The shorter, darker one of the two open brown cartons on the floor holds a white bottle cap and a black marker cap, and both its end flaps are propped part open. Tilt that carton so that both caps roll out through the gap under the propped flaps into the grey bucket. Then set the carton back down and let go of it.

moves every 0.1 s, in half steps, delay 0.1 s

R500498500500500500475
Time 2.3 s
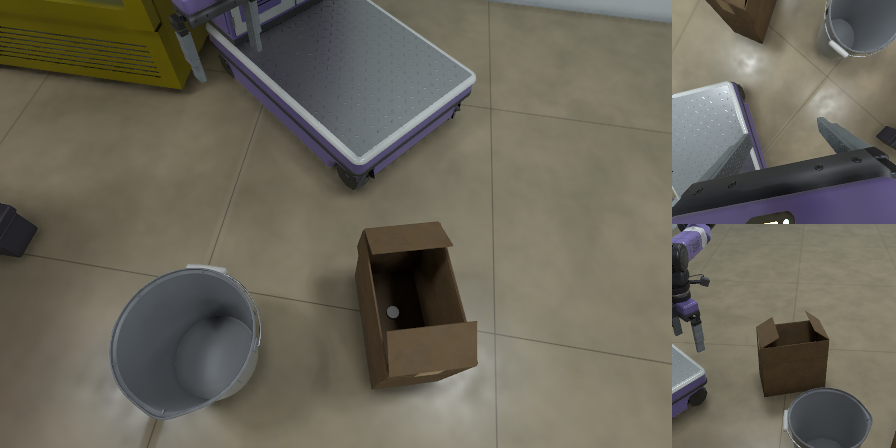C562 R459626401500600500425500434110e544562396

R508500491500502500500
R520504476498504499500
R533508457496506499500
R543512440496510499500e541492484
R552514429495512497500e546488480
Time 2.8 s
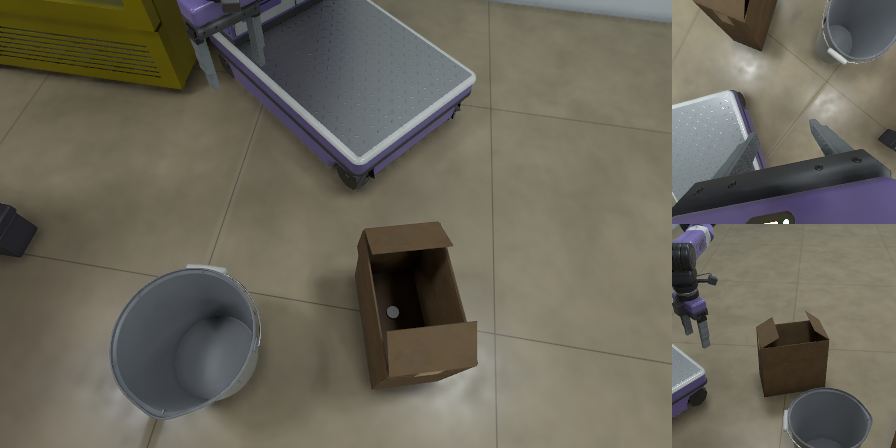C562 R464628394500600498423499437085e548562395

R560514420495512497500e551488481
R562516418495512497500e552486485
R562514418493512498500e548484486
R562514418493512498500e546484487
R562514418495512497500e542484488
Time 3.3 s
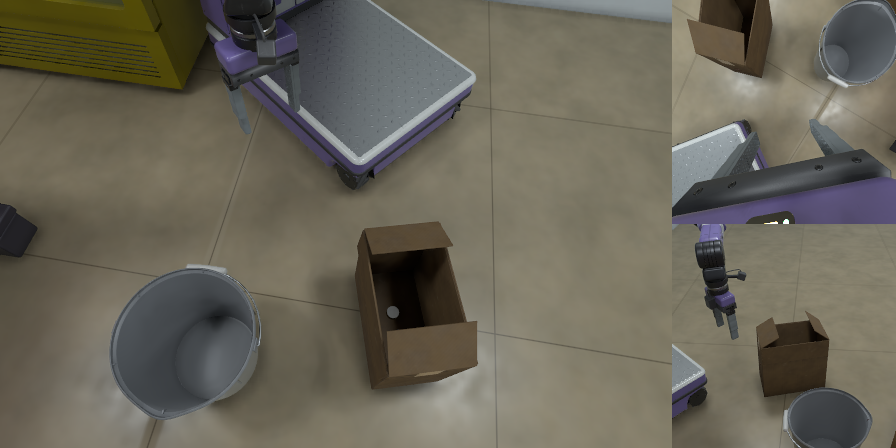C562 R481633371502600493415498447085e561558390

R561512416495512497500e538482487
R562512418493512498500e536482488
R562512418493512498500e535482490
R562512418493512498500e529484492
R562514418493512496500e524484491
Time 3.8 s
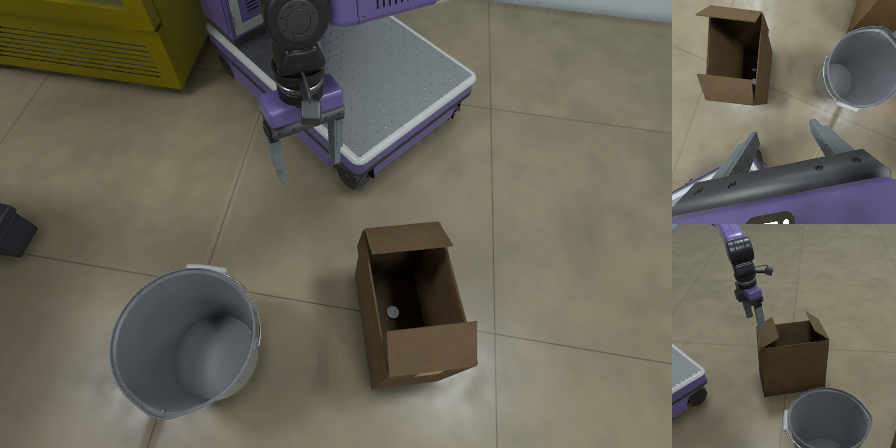C562 R498637348503599487410498457085e572553387

R562516418493514496500e520484490
R560516418493514498500e519484493
R561516416493514498500e512486492
R560518418493516496500e507488494
R558522419491518496500e500490494
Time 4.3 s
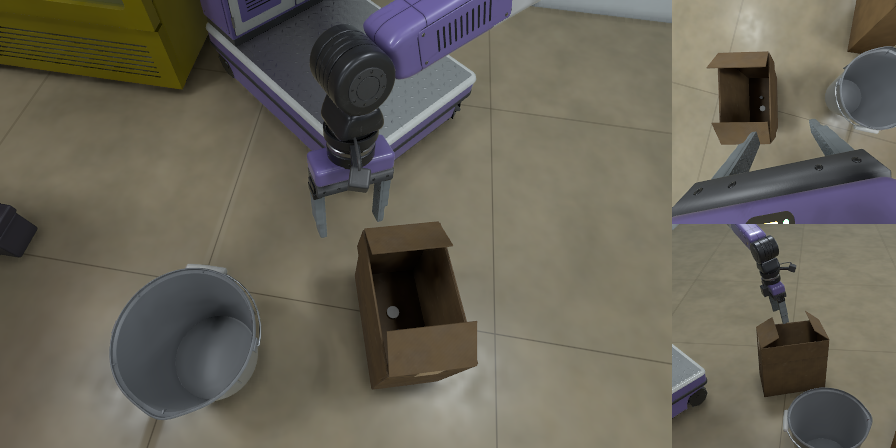C562 R515643324504598481405498470085e578549385

R553524424491518496500e495494497
R548526436491518496500e491498498
R534526453491516496500e492502500
R522522469491514498500e492506500
R510514485496508499500
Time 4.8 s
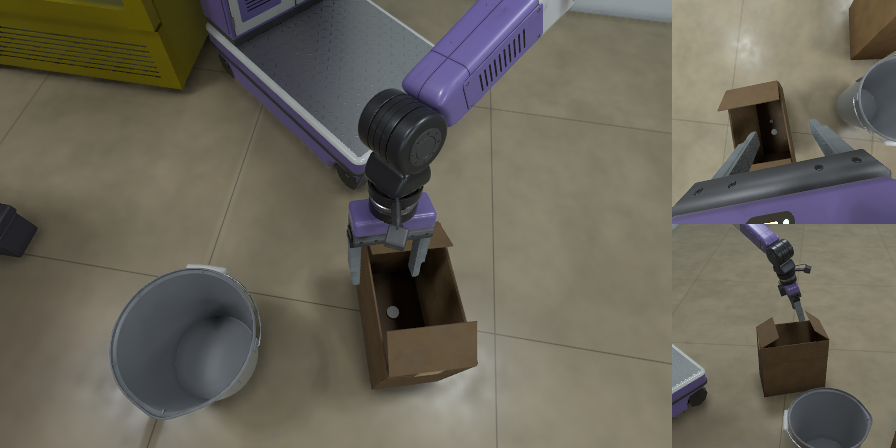C562 R527650307503596473401500486085e576547384

R505504494498502499500
hold
hold
hold
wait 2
R499494502
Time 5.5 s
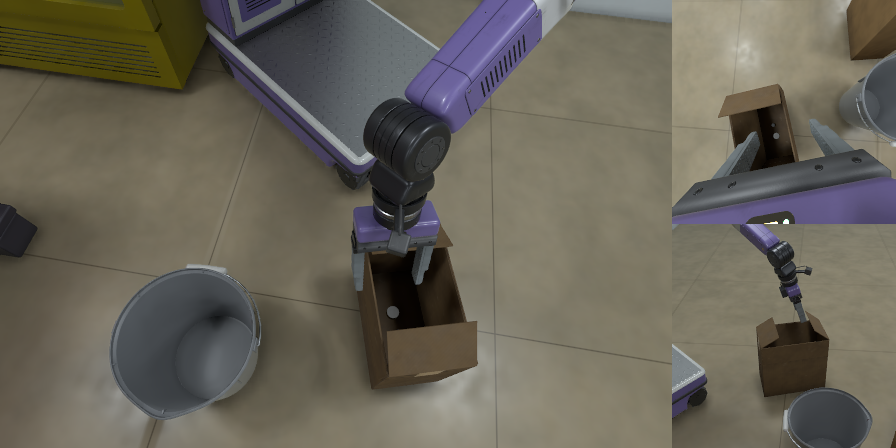C562 R528652305503596471401500489085e575548384

hold
hold
hold
R500502500e502506499
R500516500e502518499
R501532502e502534499
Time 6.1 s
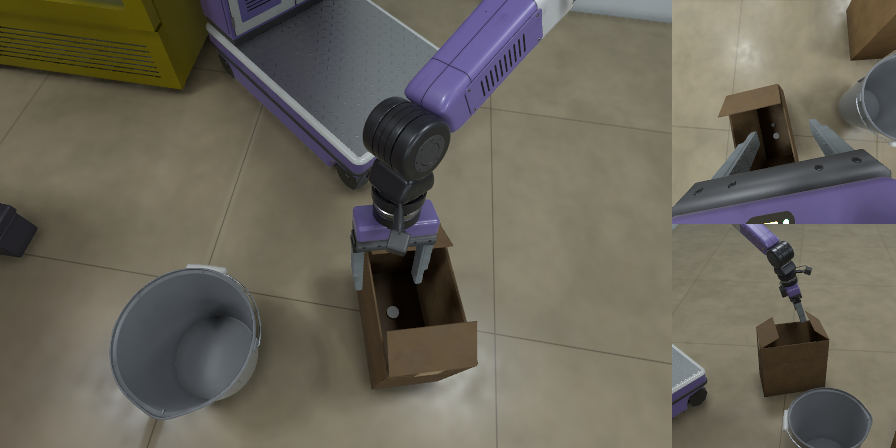C562 R528652305503596471401500489085e575548384

R500542500e498544501
R500548500e494548502
R500548500e494546502
R500540500e500542500
R498526501e510538499
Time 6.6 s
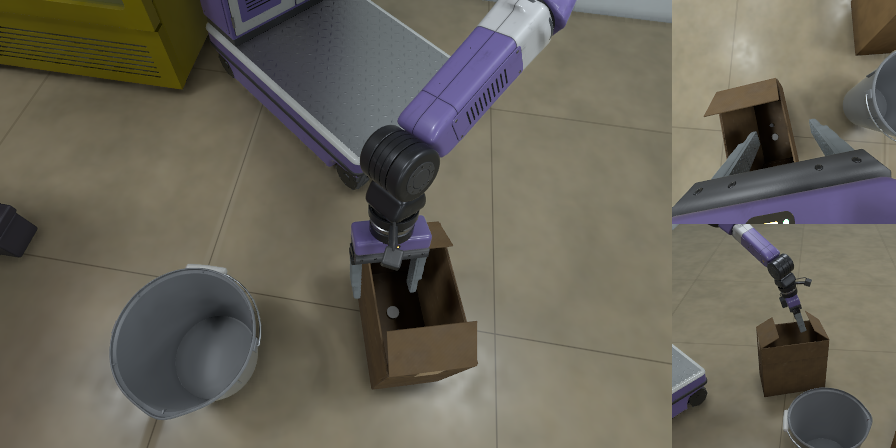C562 R528665305504596471401500488085e574560384

R500510500
hold
hold
hold
hold
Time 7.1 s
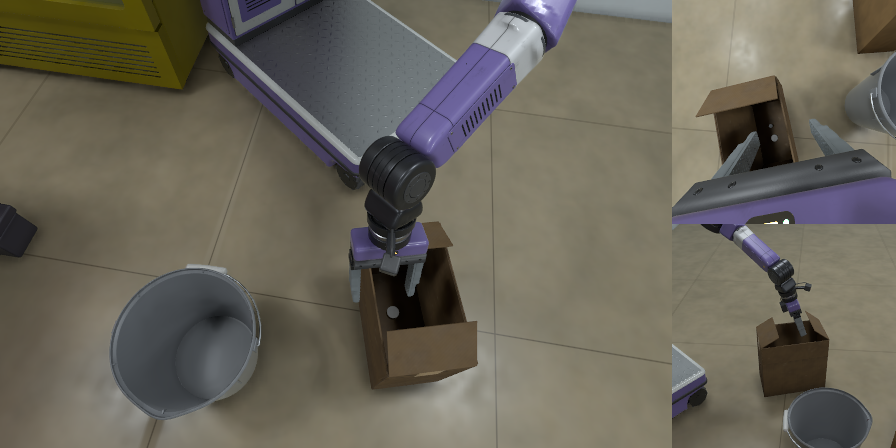C562 R528668305503596471401500489085e575565384

hold
R501504502e502506499
R501514502e502516499
R500526500e502530499
R500536500e500540500
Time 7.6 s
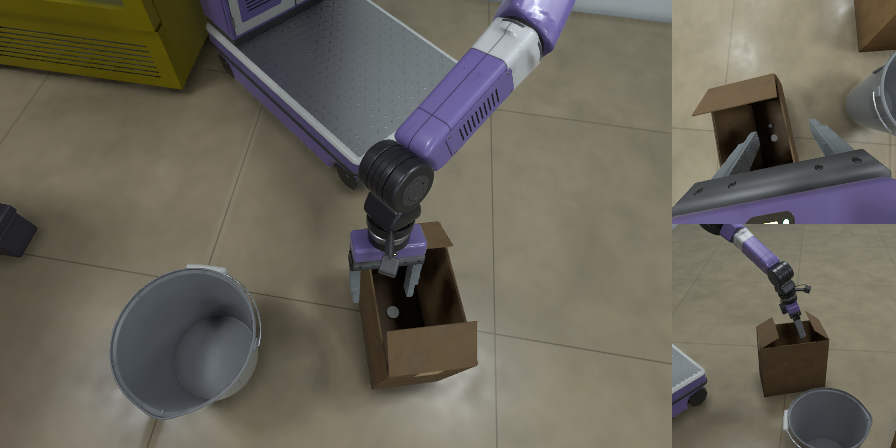C562 R528671306504596471401500489085e575567384

R500546500e496546501
R500550500e492548502
R498544501e496544501
R498540501e500542500
R500540500e502542501
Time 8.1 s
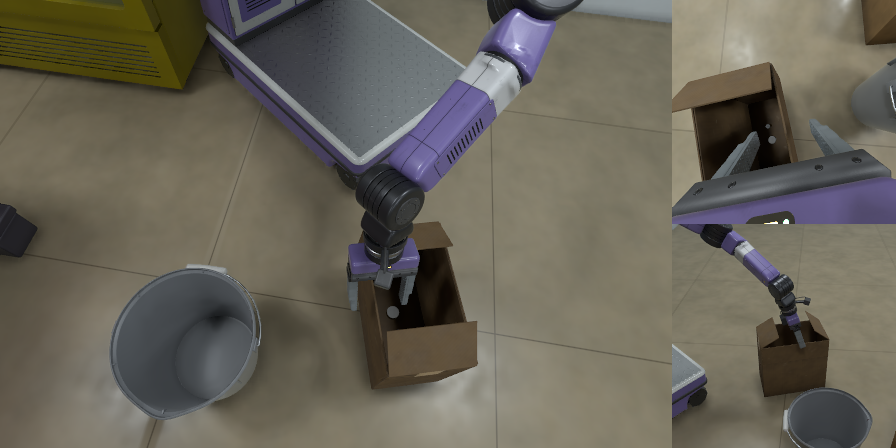C562 R528684306504596471401500489085e574579384

R500540500e502542501
R500540500e501544502
R500538500e502542501
R501538502e502542499
R500538500e502542499
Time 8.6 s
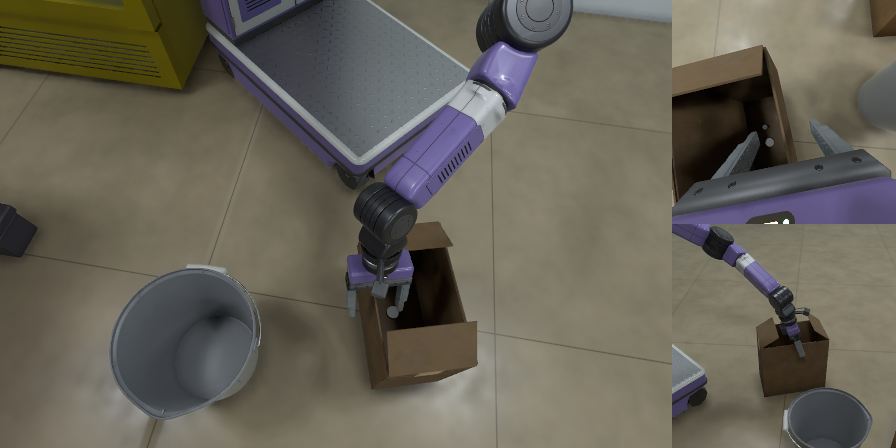C562 R528696306503596471401500489085e574591384

R500542500e500544500
R500540500e500544500
R500534500e504540501
R500524500e510534497
R500512500
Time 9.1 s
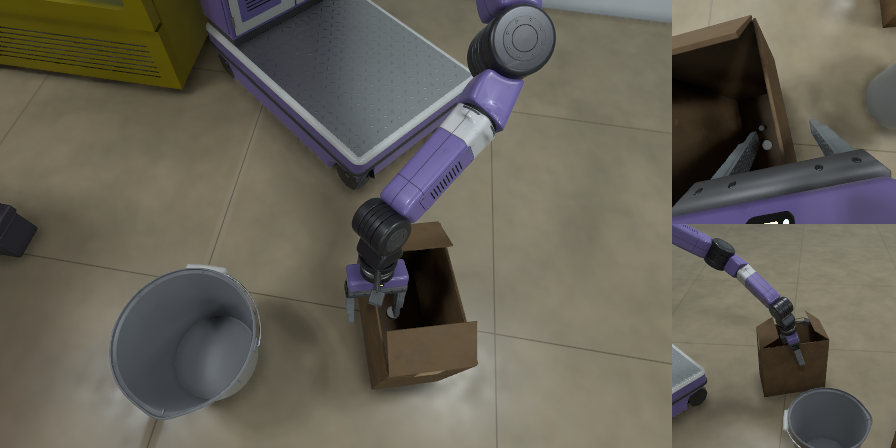C562 R528708306503596471401500489085e574603384

hold
hold
R500500506500502500460
R498498509500502500460
R500498506500502500460
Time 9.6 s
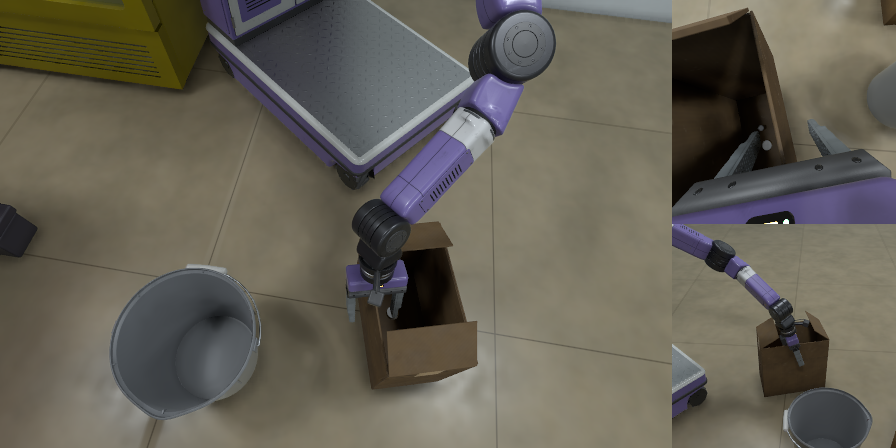C562 R528709306503596471401500489068e575605384

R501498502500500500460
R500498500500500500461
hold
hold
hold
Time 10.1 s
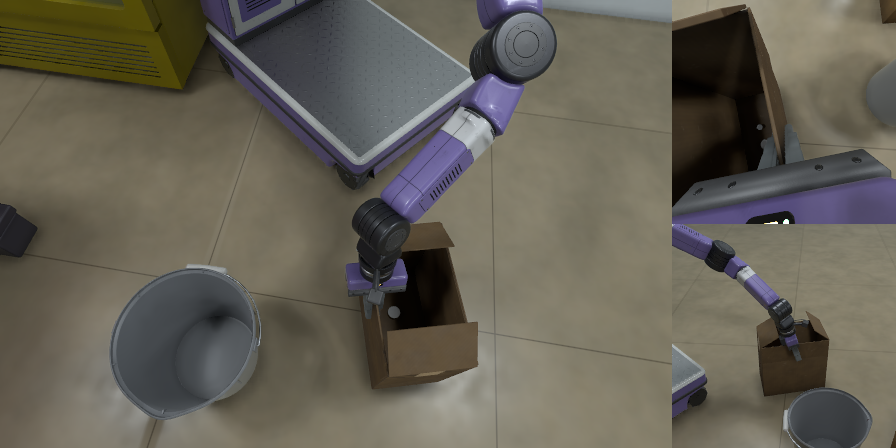C562 R528709307503596471401500490006e576605384

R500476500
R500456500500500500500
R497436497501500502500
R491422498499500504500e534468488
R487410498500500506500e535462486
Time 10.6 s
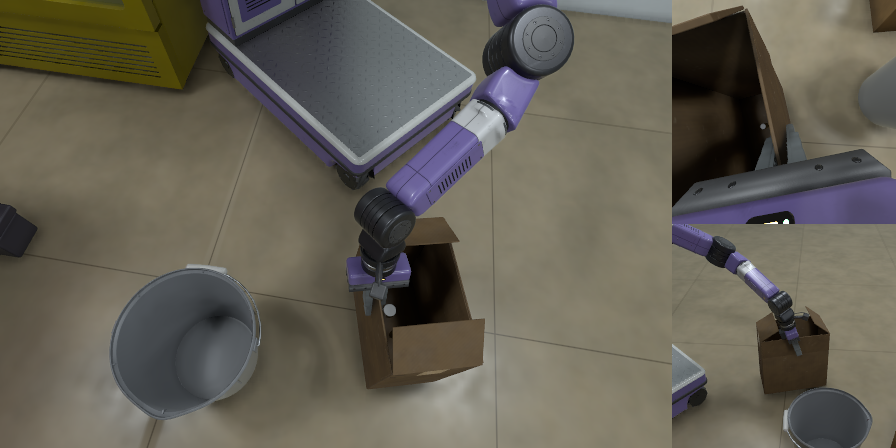C562 R527698306501596471401498490012e581603383

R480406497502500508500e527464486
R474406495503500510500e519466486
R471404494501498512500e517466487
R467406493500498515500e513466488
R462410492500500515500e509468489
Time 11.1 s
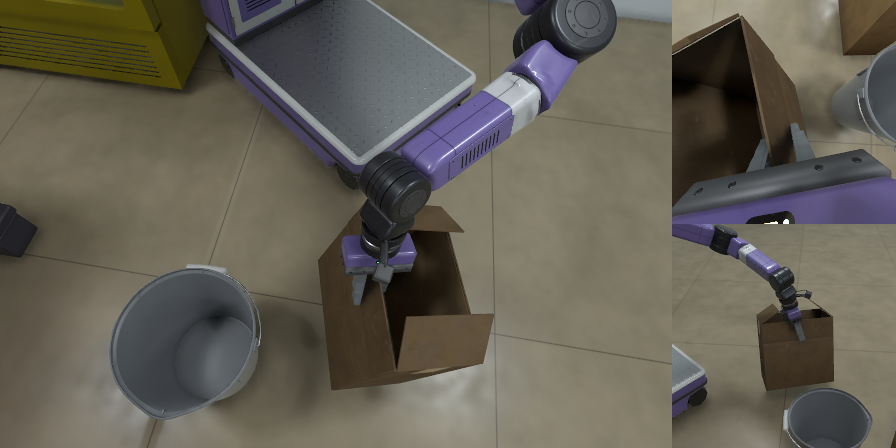C562 R521673305492595471401488489026e589593380

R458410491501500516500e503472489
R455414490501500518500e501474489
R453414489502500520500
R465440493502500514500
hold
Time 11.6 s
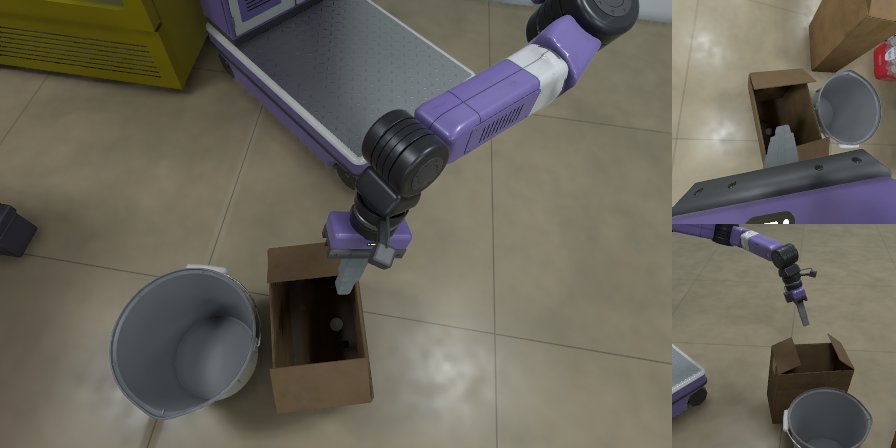C562 R509650302476593472405472488000e590585377

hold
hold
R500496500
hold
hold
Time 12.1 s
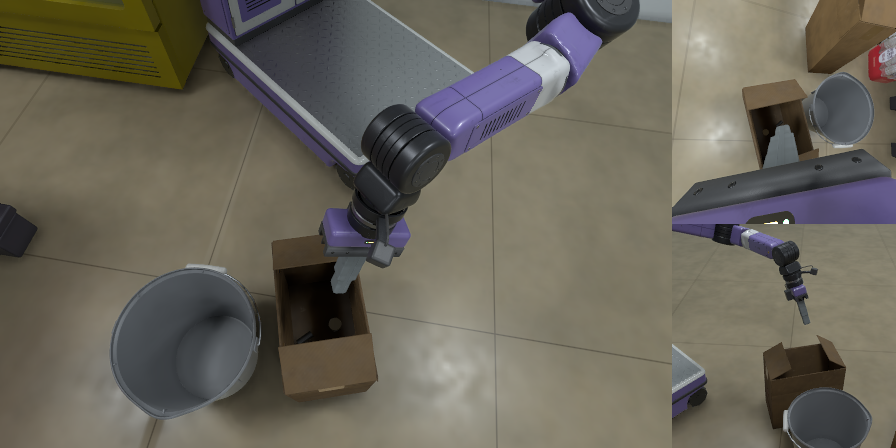C562 R508649302475593473405471489000e589584377

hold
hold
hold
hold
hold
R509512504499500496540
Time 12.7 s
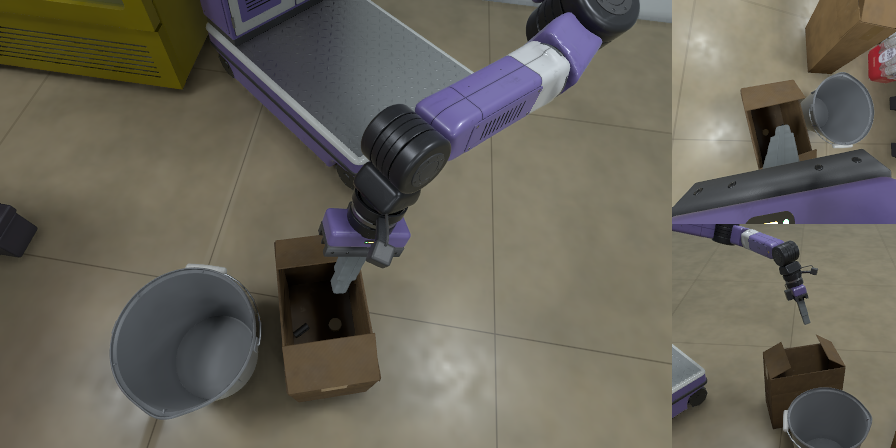C562 R508649302475593473405471489000e589584377

R518532505500500492540
R524550505499498488540
R533562505497498484540
R538570508497498482540e495518506
R540572509498498480540e493514504
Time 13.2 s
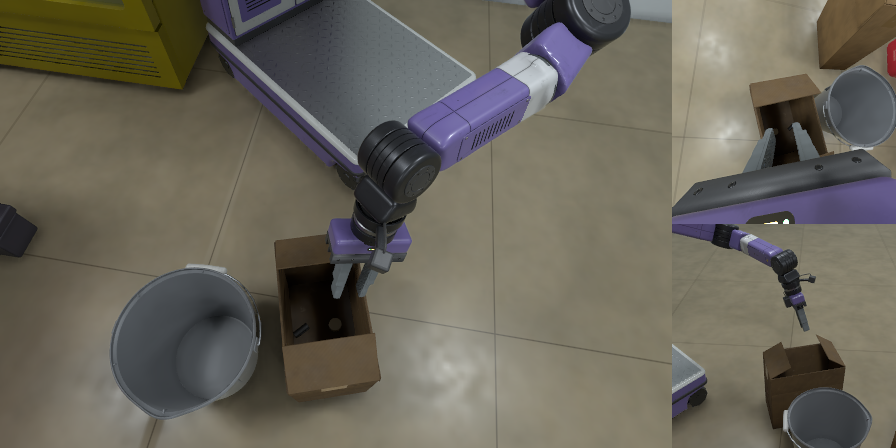C562 R514659303484594472403479488040e589588378

R538566508498498478525
R533556505498498480500
R522536504497500484500
R513518502499500488500
hold
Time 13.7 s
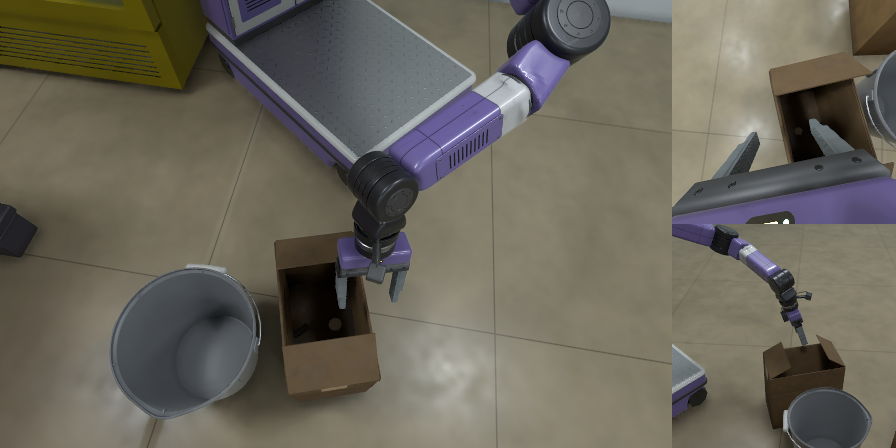C562 R523676305501595470401497487085e586592379

R502498499
R502496499
hold
R501500502
R501514502
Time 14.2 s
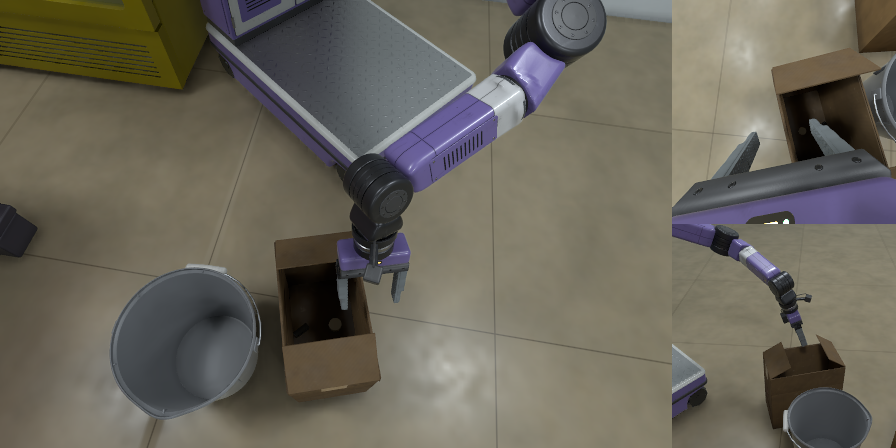C562 R524678305504595470401500487085e584593379

R500532500
R498552501e481520506
R499566502498498499500e475526507
R501576502e470532511
R501580502
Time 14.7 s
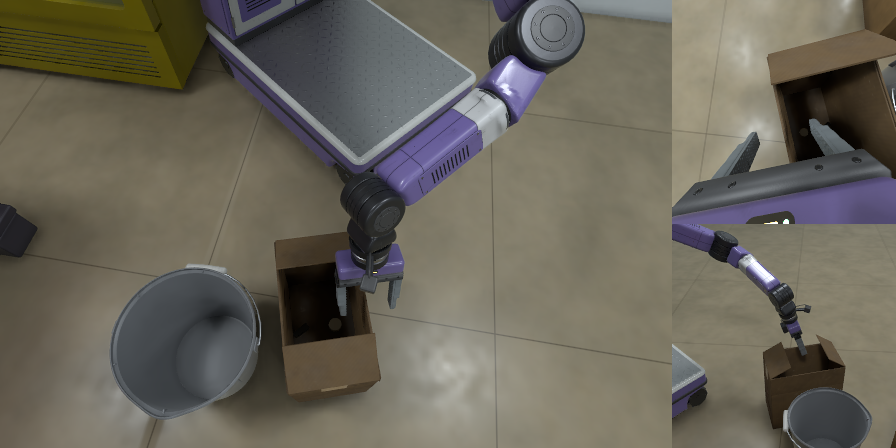C562 R523691305505595469401500486085e580597380

R500568500500500500500
R500554500500500500460
R500538500500500500460
R500524500498500501460
R501510502498500501460
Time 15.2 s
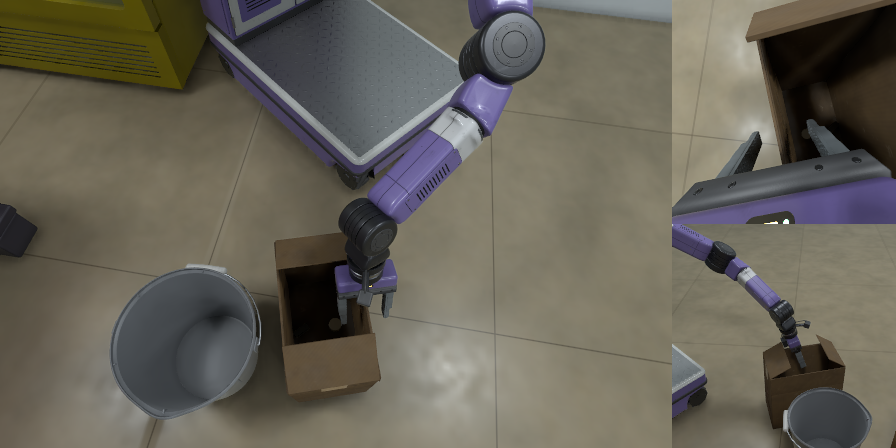C562 R524708305505595470401501486067e571605383

R498500501500500500460
R500498500500500500460
R500496500500500500460
R502496499500500500460
R500496500
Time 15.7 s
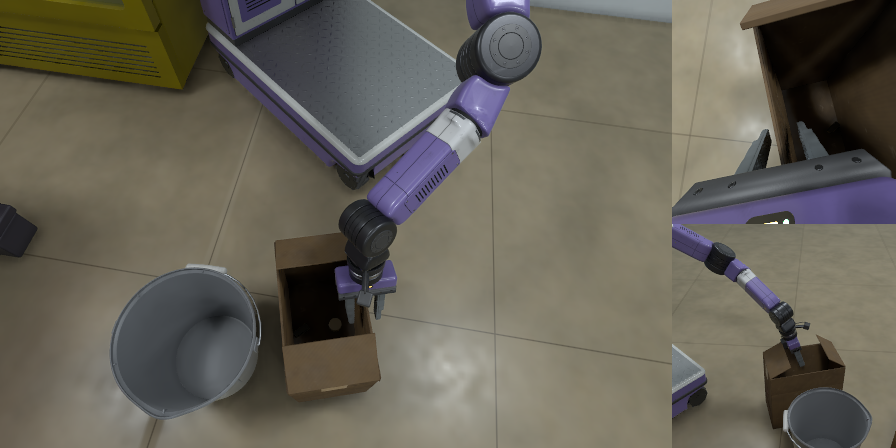C562 R524709305505595469401500486045e570606384

hold
R500498500500500500473
hold
hold
R502478501
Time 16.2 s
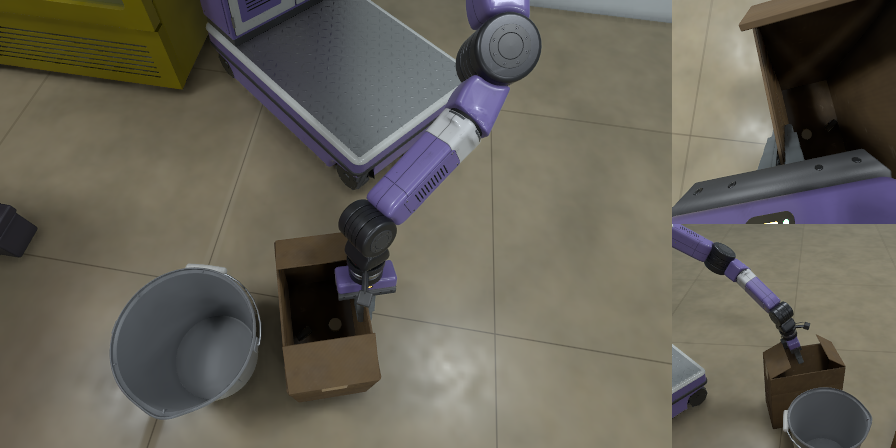C562 R524709305505595469401501486006e570606384

R505454503504500501500e528478488
R505434503513500502500e526462480
R506420507524500504500e514456477
R504410507530502504500e500450473
R502404508532504501500e487446470
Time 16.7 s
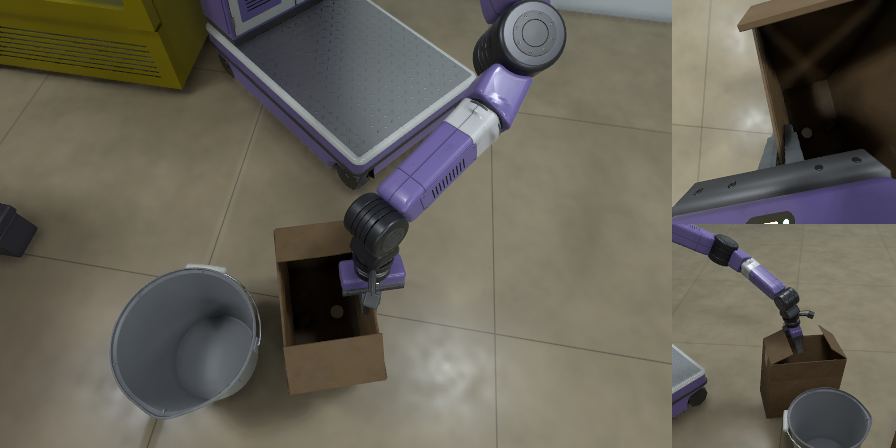C562 R525694306504598482401502487006e575599380

R496398507524508497500e488444472
R495394506515512494500e495444474
R492394502507518488500e496444478
R488396501504522484500e488442481
R484402501501524483500e477442479
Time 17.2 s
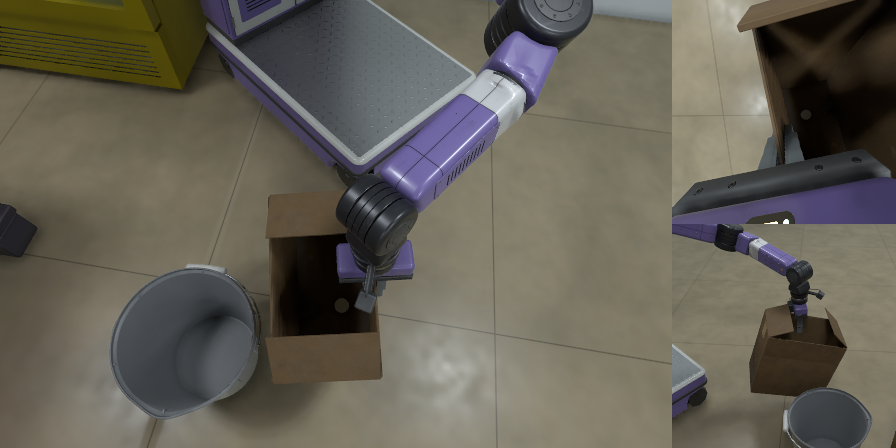C562 R524667307511599497401511500006e573584373

R483410499501526481500
R481420499500528479500
R480426495498528480500
R477430494494528481500
R476434495493528481500
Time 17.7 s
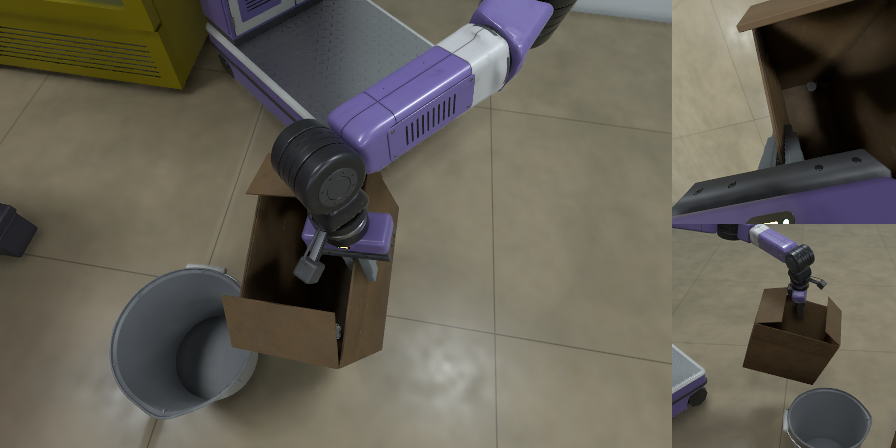C562 R519644306529595492408530525006e564570368

R476440495493528481500e467458493
R473442493493528481500
R473444491491528484500
R471448492489526484500
R470448490489526484500
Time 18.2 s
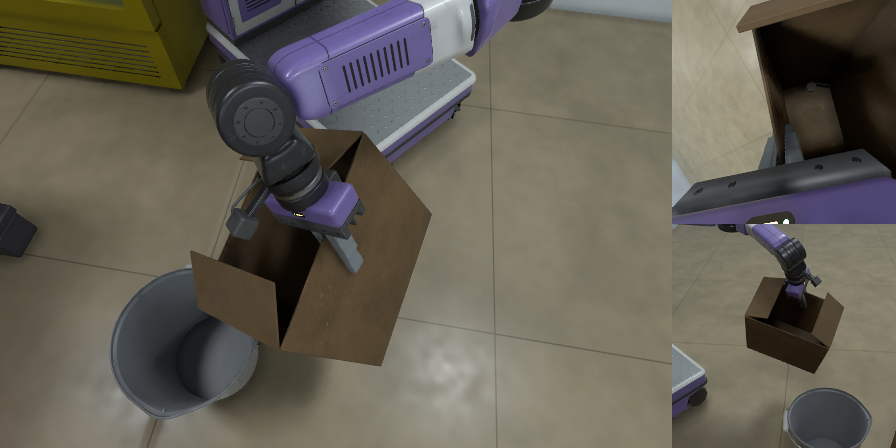C562 R512629304541588474425548545006e556559367

R469450488487528483500
R467450487485528485500
R465452487485528485500
R465454485485528485500e484470503
R463456486483526486500e480466504
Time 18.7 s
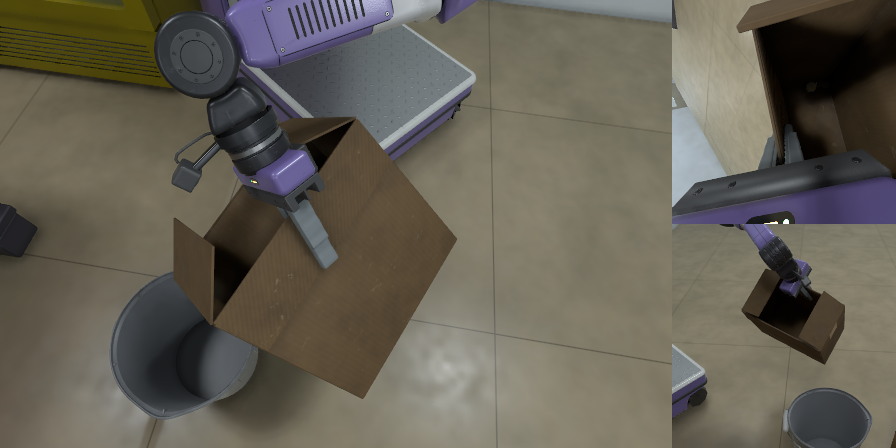C562 R503616300543576451447565555006e551552367

R460456484482526488500
R462456482482528488500
R460456482482528488500
R460462482482526488500
R466470485485520490500
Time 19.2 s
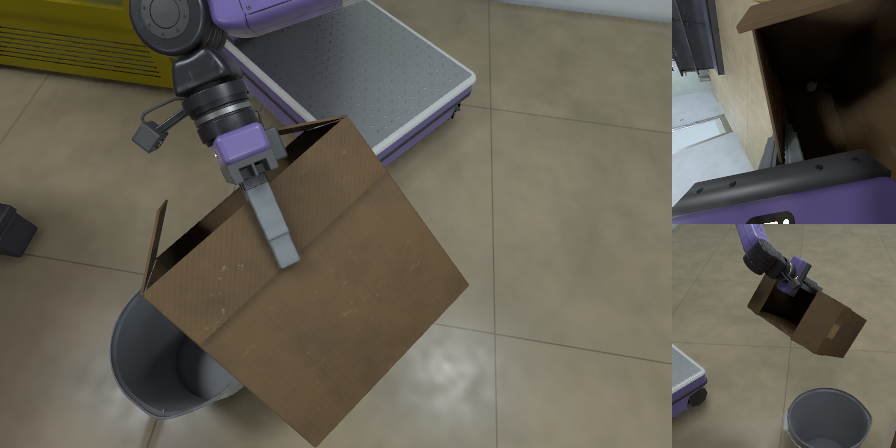C562 R491605295536560429470580553006e547545368

R476476488488514493500
R488486495493508498500
hold
hold
R488492493493504496500
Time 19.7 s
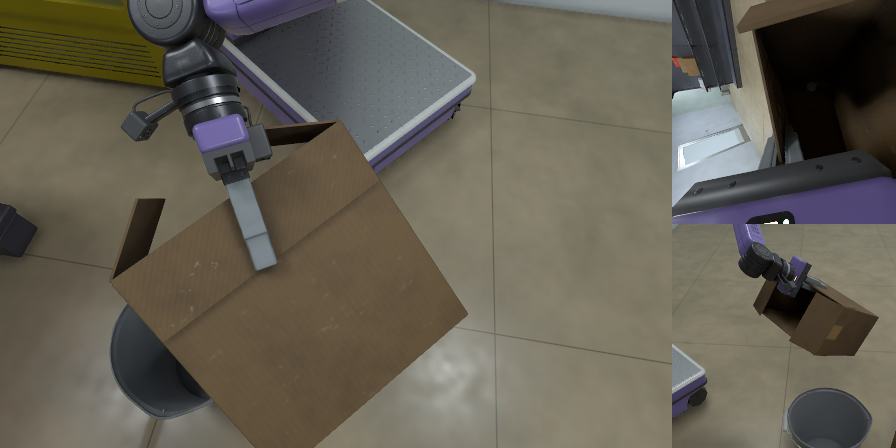C562 R487602293531553421478585549006e546543368

R473488485485510492500e476500505
R461486480480514489500e467498507
R453482474478518488500
R447482474476520488500
R447482474474518489500
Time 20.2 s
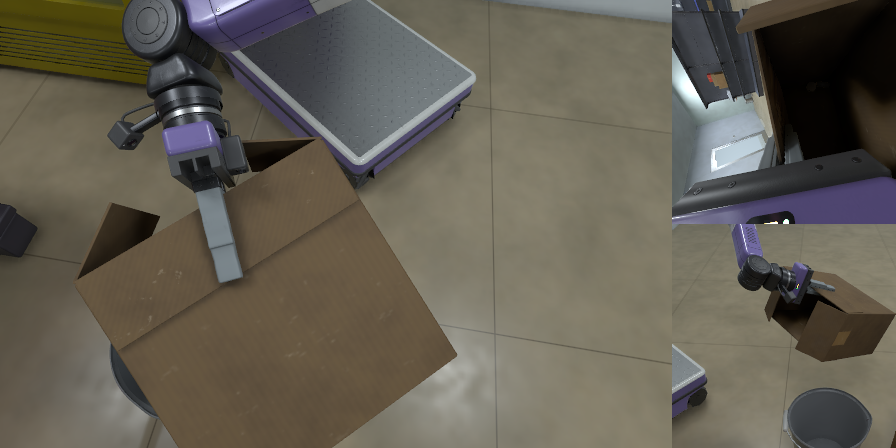C562 R477599287524537410491593536006e539544370

R449484473473518487500
R447486476473518487500
R448488479474520489500e463520511
R447490482474520489500
R447492484472518489500
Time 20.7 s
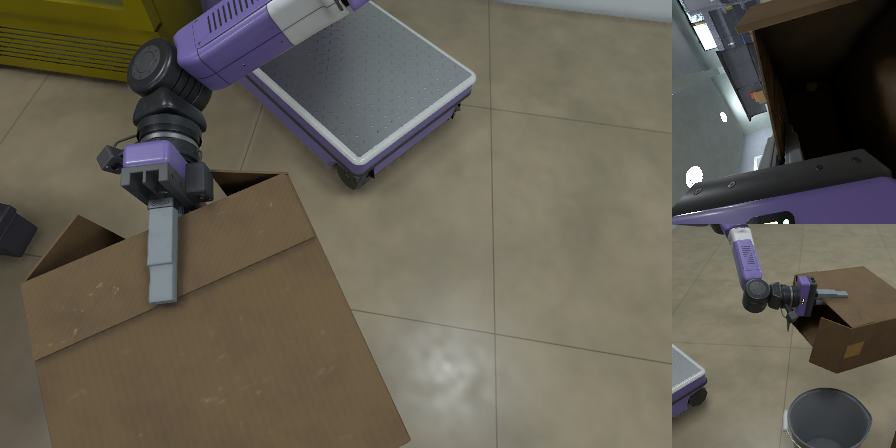C562 R462596280510511401506599511006e529550373

R449498490472518489500e474556512
R453506495473520491500e486564510
R458510500473520491500e489564512
R461512509473520493500e493562512
R471514515474520495500e499562511
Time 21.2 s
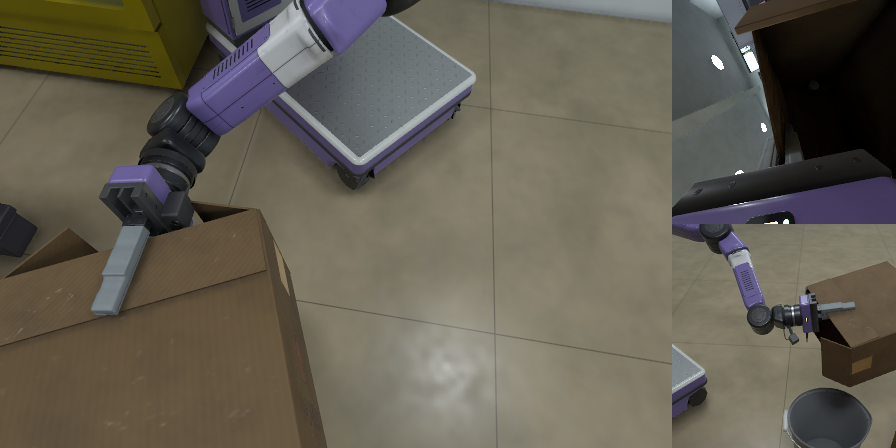C562 R449598278491484402515597483006e522564376

R478516519472520496500e504560513
R484518523472520496500e504560513
R487520529472522498500e506560515
R490520532473522500500e506560519
R493518533475520499500e500558521
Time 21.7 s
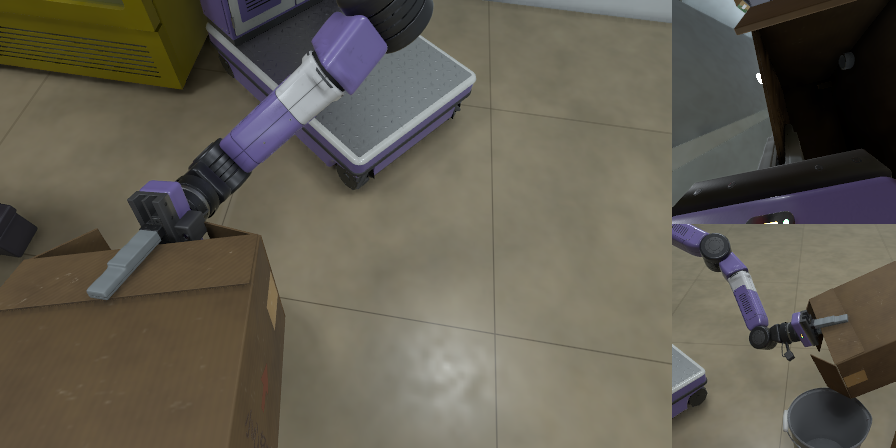C562 R443604284471461413511589456007e523581380

R494516531477516500500e496554528
R498512523484512501500e492544523
R499508517488508501500e490532524
R501500510492504500500
hold
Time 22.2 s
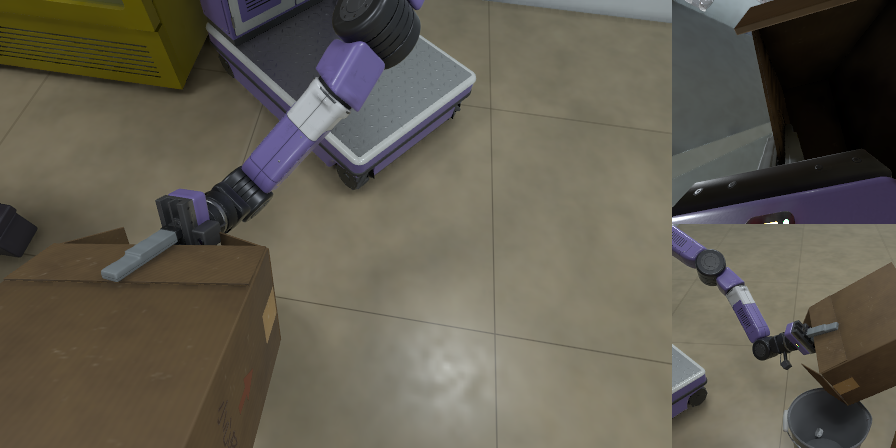C562 R442609290461448424504581442006e522594386

R501494502498500501500
hold
hold
hold
hold
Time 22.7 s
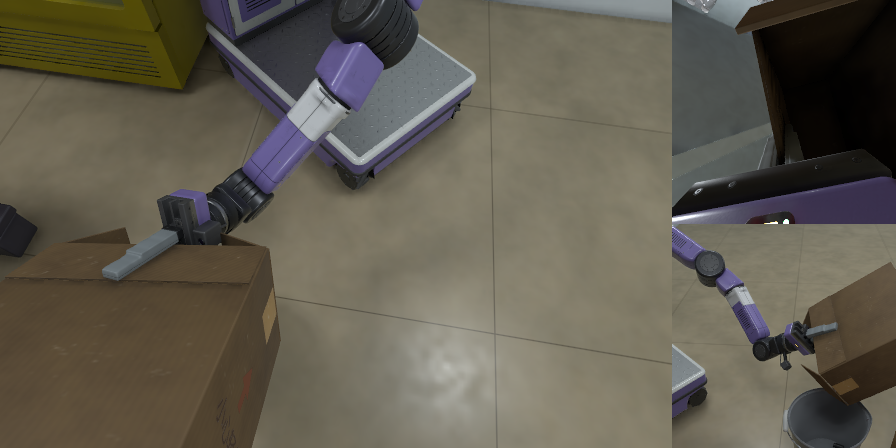C562 R442609291461447425504581441006e521595387

hold
R502494501
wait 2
R501494502
hold
R502494499
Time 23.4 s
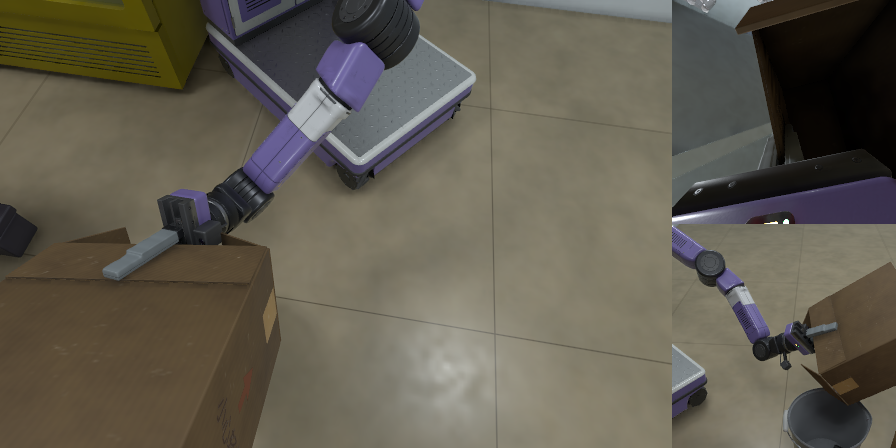C562 R442609291461447425504581441006e522595386

R502488493504494499500
R502482487510488499500
R506474477516484499500
R507472475521482500500
R509468473523478502500
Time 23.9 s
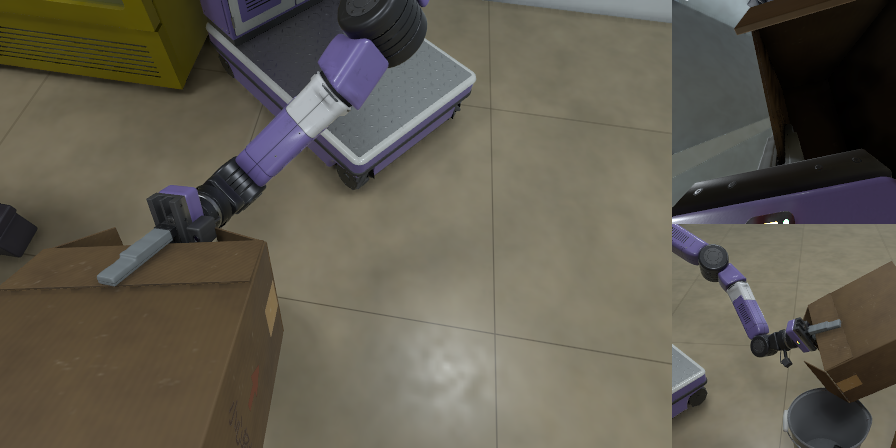C562 R442606287467454417509585449007e524590383

R511470474525478501500
R518472476526478503500
R523474479524476504500
R529480485524476505500
R537484491525478507500e501470487
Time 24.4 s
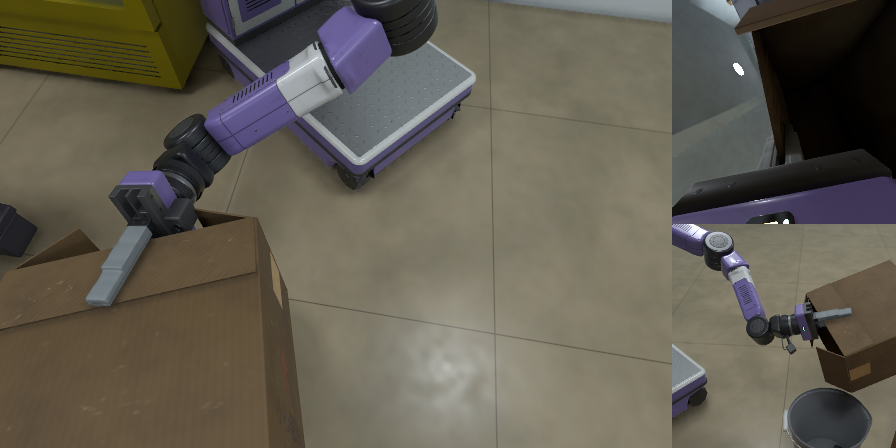C562 R447600280488477403516596475007e526580378

R547490497526478509500e511476487
R554496501524476510500e516484489
R562506505524476510500
R563510509524478512500
R568516512525478514500
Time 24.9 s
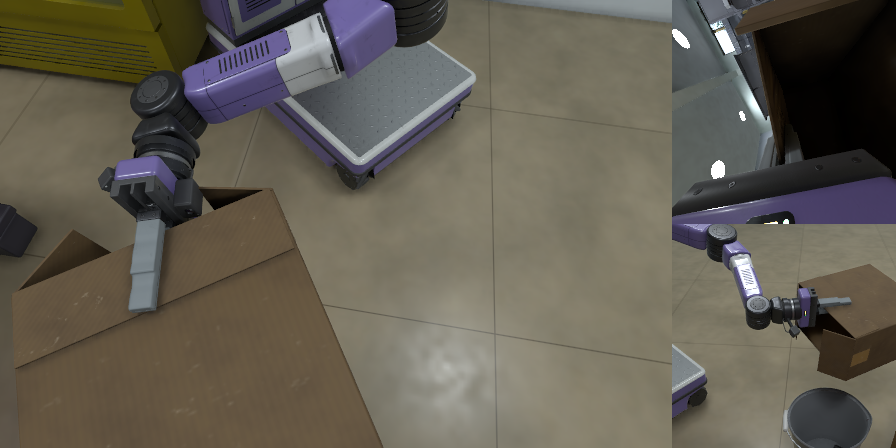C562 R460599279511503401510599504007e530574375

R568520514523478514500
R571524515523476516500
R571528517521476517500
R572532519521478517500e538508493
R573534521522478519500e540508493
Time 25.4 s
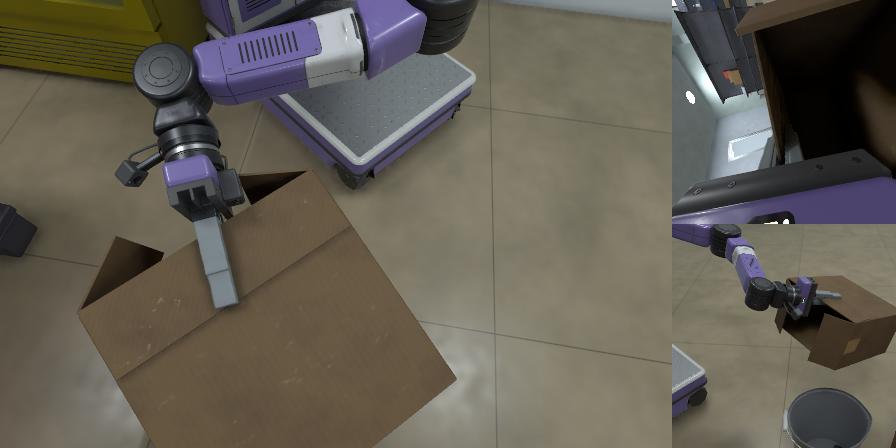C562 R479606283530529409492596528007e539576372

R573534521520478519500
R573538523518478520500
R575540522519476522500
R573542523519476522500
R573542523517476522500
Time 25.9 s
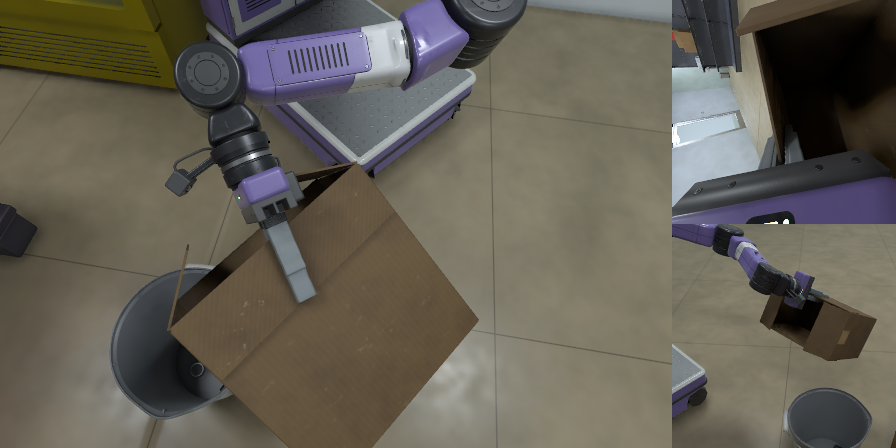C562 R499618289539553425466584542007e552581372

R571542523515476523500e550524506
R571544523515476523500
R571544523515478523500
R569546524514478525500
R567548524512476526500
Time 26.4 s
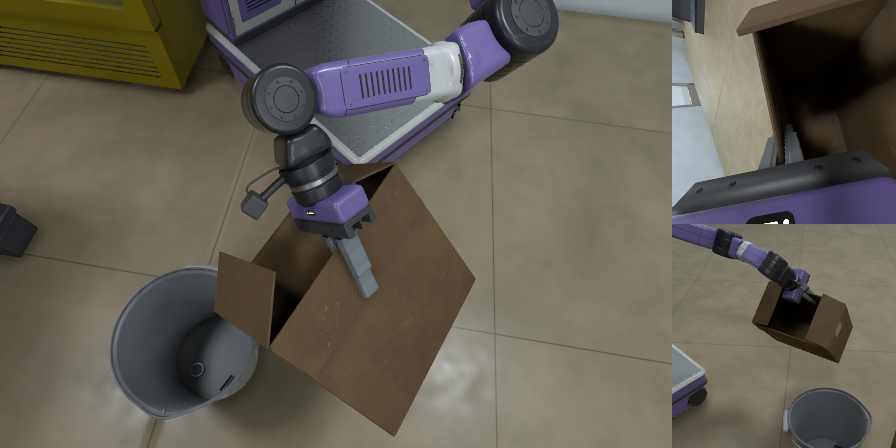C562 R519631295540573444439567543006e566590374

R567550524510476526500
R567550522510476526500
R567552522509474524500
R564554521507474525500
R564558521505476526500e548542542
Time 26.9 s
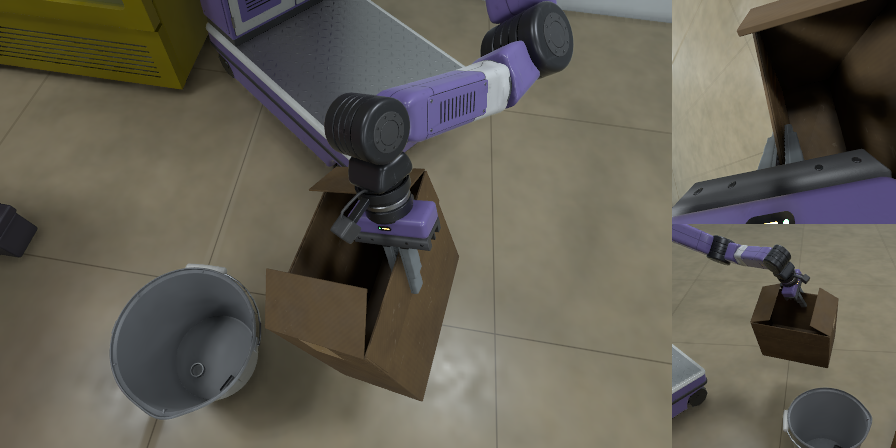C562 R538646301531586460416544531006e581602383

R566562520506476527500e547542549
R566566520504474528500e541548555
R562572520501474527500e534550559
R559578518501476525500e526550561
R557582517498478523500e520546561
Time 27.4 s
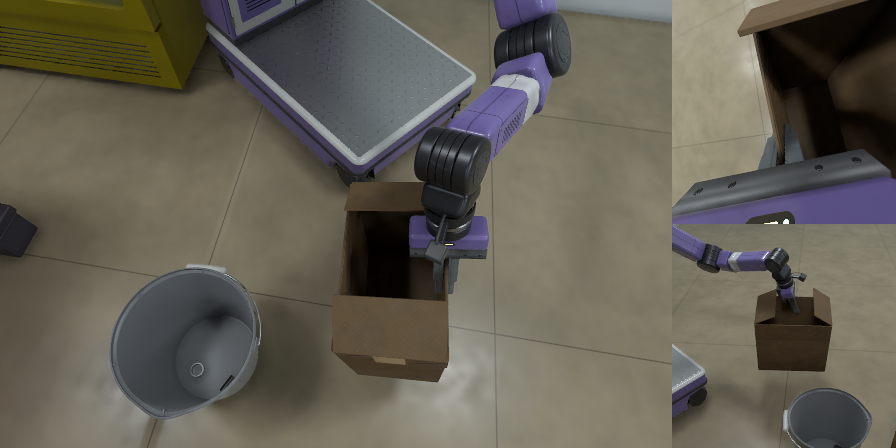C562 R556665307516594469402519510006e592615397

R548586513497482520500
R539590512498484515500
R526588509499488511500
R516580506500494506500
R509568502499496504500
